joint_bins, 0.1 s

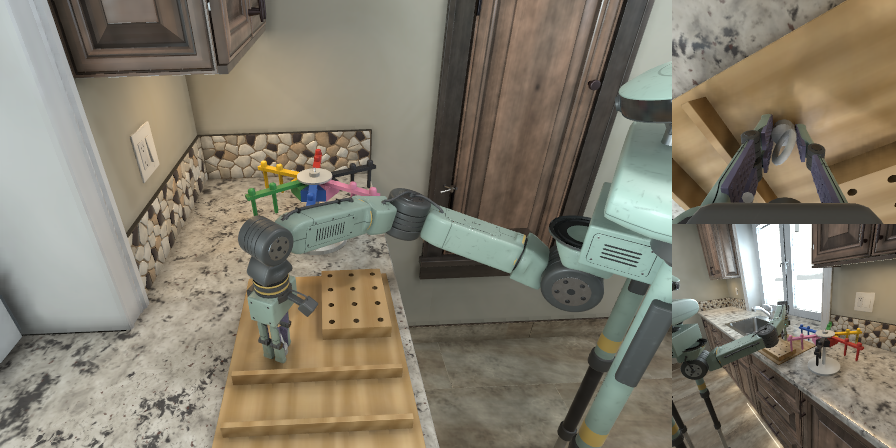R joints -8 102 -80 71 98 -103 70, 659 421 29, 0 0 -100, 18 -98 0, 28. Torso joints 602. Base. Camera 232 823 654, 49 -70 -52, -82 -57 -2

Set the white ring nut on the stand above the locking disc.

128 128 128 127 128 127 128 38 128 128 128 128
